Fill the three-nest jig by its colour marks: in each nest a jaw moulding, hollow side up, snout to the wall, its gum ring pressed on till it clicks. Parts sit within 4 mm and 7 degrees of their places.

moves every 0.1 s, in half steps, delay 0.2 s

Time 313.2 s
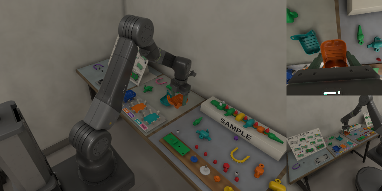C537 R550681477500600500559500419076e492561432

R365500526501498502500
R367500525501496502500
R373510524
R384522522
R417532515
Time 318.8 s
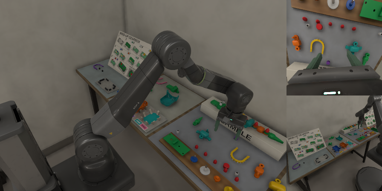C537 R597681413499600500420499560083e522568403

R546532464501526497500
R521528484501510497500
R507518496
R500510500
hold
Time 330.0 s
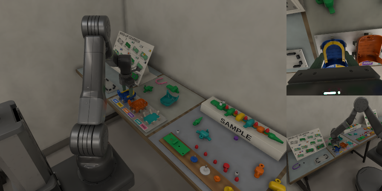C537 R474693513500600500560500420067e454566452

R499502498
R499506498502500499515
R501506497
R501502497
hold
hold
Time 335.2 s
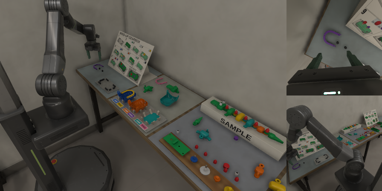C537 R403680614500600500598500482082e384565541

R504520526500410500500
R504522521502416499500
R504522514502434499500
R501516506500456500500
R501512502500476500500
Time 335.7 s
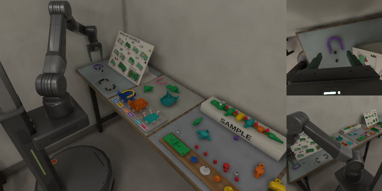C537 R404686621500600500580500559082e384572548

R500510500501488502500
hold
hold
hold
hold
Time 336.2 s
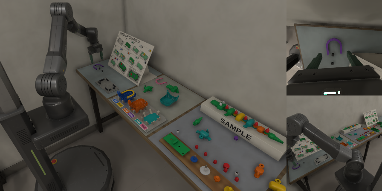C537 R404689622499600500569501572082e385575551

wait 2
R498524497
R498550497500498500500
R498556497
R499544498
R499532498
R499522498
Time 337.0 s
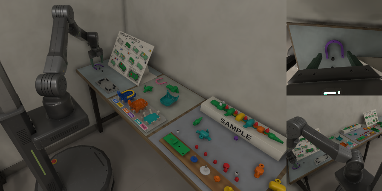C537 R404699622499600499569501573082e385579554

R499512498
R501506497
R501502497
hold
R499498498502500499478
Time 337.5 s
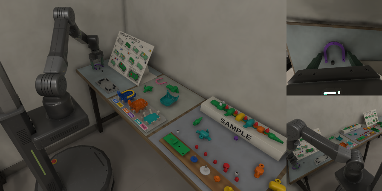C537 R404704622499600500569501573082e385582556

hold
hold
R501498497
hold
hold
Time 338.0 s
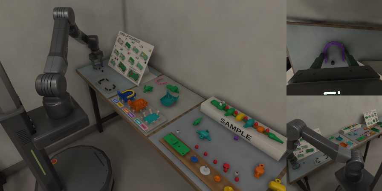C537 R404704622500600500569500573068e385582556

hold
R499498498500500500490
hold
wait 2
R501468497
R503436493
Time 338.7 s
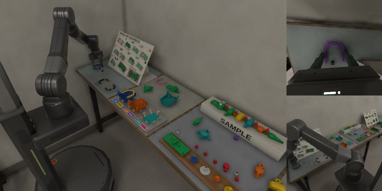C537 R404704622500600500569500573067e385582556

R513410476500502500500
R528406453500508500500
R549428426500520500500
R563462403498532501500
R570486395498538501500
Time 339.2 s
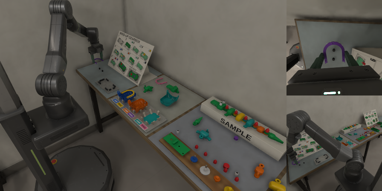C537 R408685615500600501572500570067e386571547

R570496392499542498500
R569498390499544498500
R569498390500544500500
R570498392500542500500
R570498392499542498500
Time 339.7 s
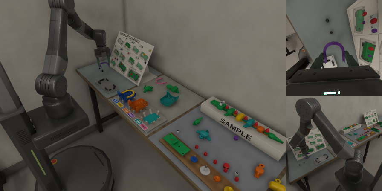C537 R425683590500600500591500542067e395558532

R570498392497544499500
R569498390500544500500
R569500390500544500500
R570500392499542498500
R570498392497542499500
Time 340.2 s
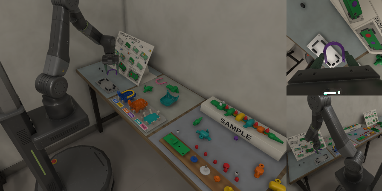C537 R445683559499600501600501499067e405552518

R570498392499544498500
R570498392499544498500
R570500392499542498500
R571500394500542500500
R571498394498544501500
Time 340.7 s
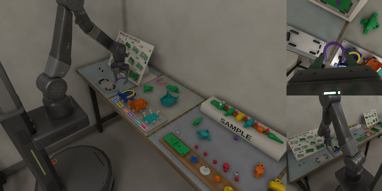C537 R464682530500600500591500460067e415549506

R571498394497544499500
R571500394499542498500
R567504399499534498500
R561506407499526498500
R545510431497514499500
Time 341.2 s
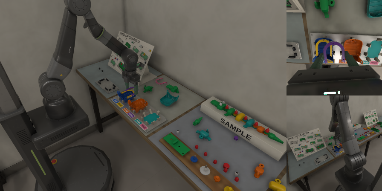C537 R481683505500600501571501430067e427550493

R530512456499506498500
R514512480
R505510492500500500500
hold
R500500500
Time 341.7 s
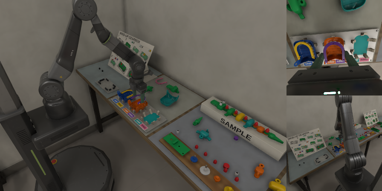C537 R492686488500600500561500421067e436553487

hold
hold
hold
hold
R497500502
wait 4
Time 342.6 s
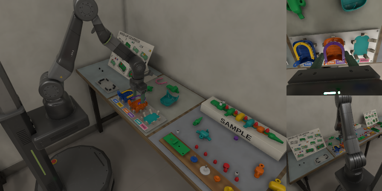C537 R492686489500600500562500421067e437554487

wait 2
R498508501
R501518502
R500520500
R500518500
R497512499
R497508499
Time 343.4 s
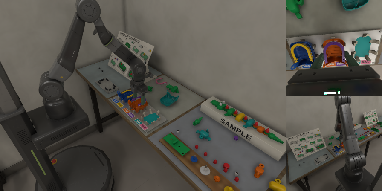C537 R493690489500600500562500421067e439555488

R497504499
R498506501
R498508501
R499508498
R499504498
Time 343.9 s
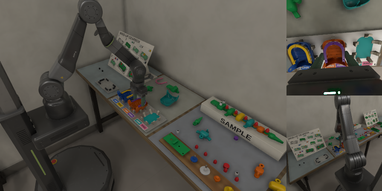C537 R493693489500600500562500421067e441557488

hold
hold
R497506499
R497514499
R497522499
R497528499
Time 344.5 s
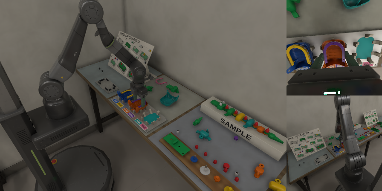C537 R493694489500600500562500421067e442557489

R497530499
R497534499
hold
hold
R497522499
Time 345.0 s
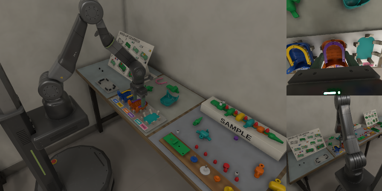C537 R493694489501600501562500421068e443558489

R497512499
R497504499
R497496499
R497492499
R497490499
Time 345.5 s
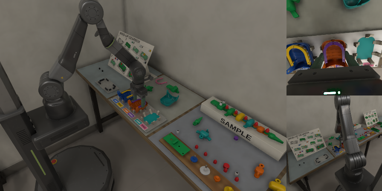C537 R493694489500600501561500421067e442558489

hold
R500496500
hold
hold
R497504499
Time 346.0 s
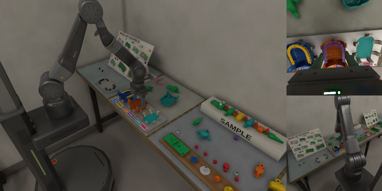C537 R493693489500600500562500421067e441557488

R497508499500500500515
hold
hold
hold
hold
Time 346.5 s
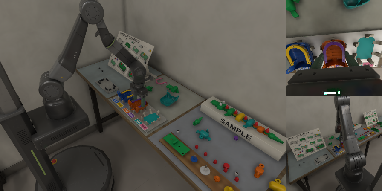C537 R493694489500600500562500421067e442558489

hold
R498494501
R498468501
R503442501499504498500
R528438508499520498500
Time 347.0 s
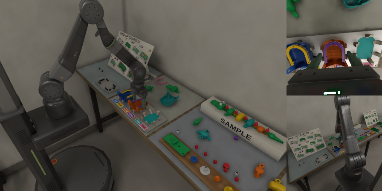C537 R493694489499600500562500421082e442558489

R553450517500542500508
R558472519501566502500
R549488515500582500500
R541498513500588500500
R539498514500590500500
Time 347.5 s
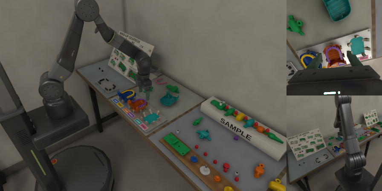C537 R502681492500600500536500407082e439555487

R539498511500592500500
R541498513499592498500
R541500513501590497500
R539500514501590497500
R539498511500592500500
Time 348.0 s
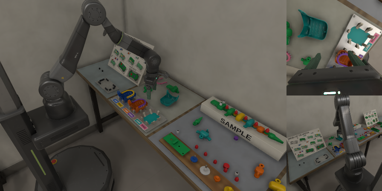C537 R513681495499600500455499411090e445560489

R541498513500592500500
R541500513500590500500
R539500514500590500500
R539502514501592497500
R538504512499590498500
